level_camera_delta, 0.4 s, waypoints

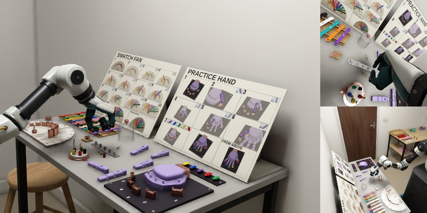R -172 435 1248, 0 100 0, 84 0 54, 2, tips 18 35 106, 18 59 108, 6 44 74, -10 40 66, -21 39 59. Base. Camera 509, 1 26 97, 100 -5 0

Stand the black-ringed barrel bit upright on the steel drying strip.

R497578498500494500501i500500500m500500500r500500500l501500500 B500500500
